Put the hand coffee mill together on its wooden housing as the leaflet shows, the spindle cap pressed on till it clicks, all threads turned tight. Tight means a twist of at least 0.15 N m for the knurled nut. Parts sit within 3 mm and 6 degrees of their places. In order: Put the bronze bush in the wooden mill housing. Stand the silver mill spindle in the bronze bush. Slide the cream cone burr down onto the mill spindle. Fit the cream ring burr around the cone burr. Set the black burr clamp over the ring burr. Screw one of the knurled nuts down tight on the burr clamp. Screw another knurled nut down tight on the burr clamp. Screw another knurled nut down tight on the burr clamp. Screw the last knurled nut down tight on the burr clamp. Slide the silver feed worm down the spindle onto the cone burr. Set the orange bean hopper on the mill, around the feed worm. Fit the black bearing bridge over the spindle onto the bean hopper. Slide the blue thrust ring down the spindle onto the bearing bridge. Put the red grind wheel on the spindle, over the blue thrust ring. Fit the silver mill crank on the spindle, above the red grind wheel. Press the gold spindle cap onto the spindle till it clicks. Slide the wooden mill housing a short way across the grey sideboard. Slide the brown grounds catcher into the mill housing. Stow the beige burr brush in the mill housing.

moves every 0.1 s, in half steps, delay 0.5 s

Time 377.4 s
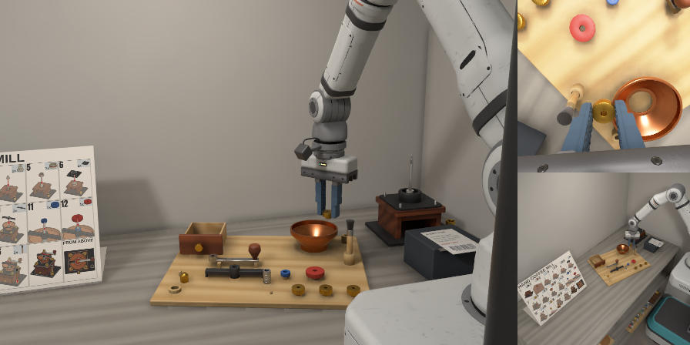C515 R539596512500600500421500561024e559468452

R594508550
R594512543502496499500
R587514533
R572514524
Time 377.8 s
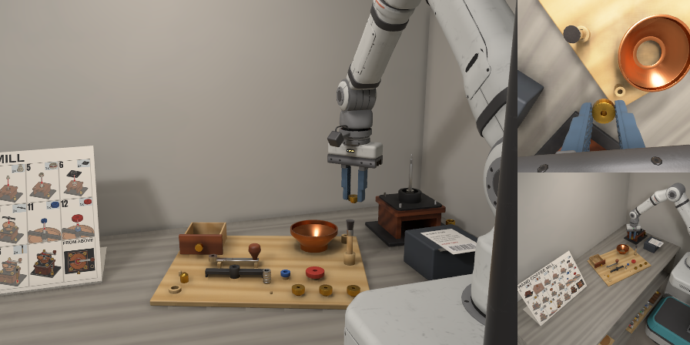C515 R555594526500600500416500554024e567471458

R545514514
R522510506499498498500
R507506502
R503502500500500500500
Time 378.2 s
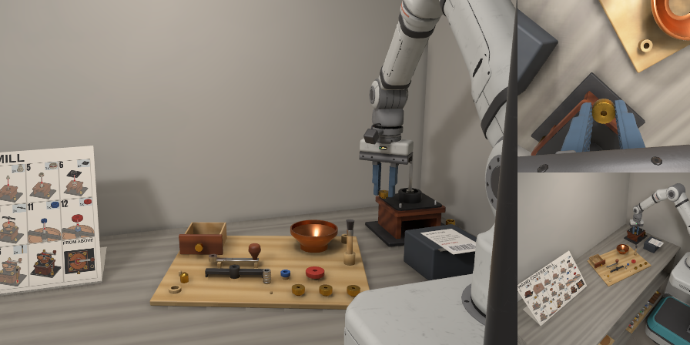C515 R577596537500600500414500551024e580477465

hold
hold
R499506498
R498512497
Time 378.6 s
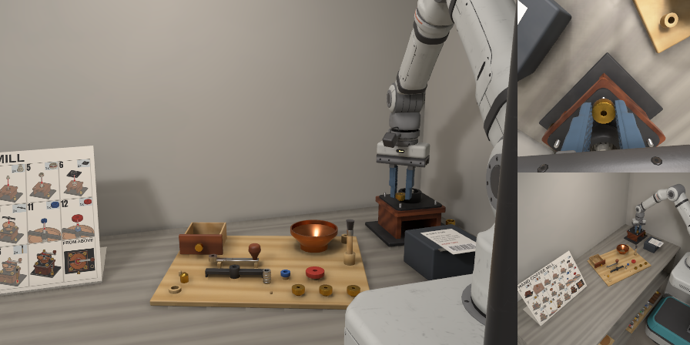C515 R584598539500600500413500550024e583479467

R499516498
R498514501
R500510500
hold
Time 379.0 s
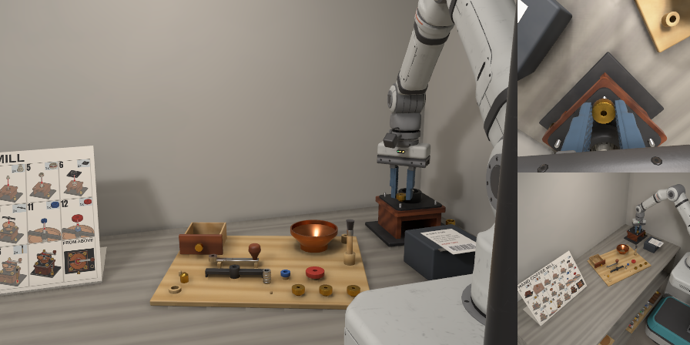C515 R584598539500600500414500550024e583480468

hold
R500500500505500496500
R500500500508508494500
R500500500508542497500
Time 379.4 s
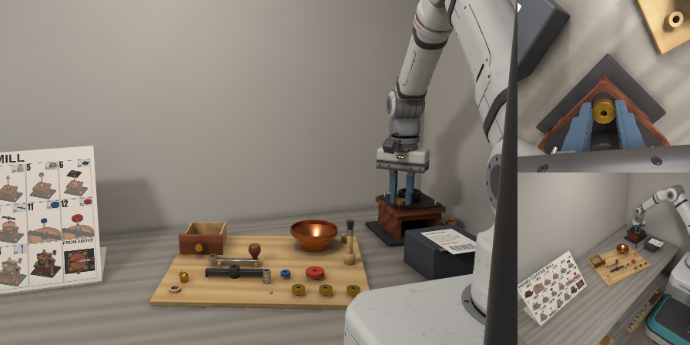C515 R583602539500600500414500550024e583481469

R500500500504582502500
R500500500504602505500
R500500500504606505500
R500500500505606506500
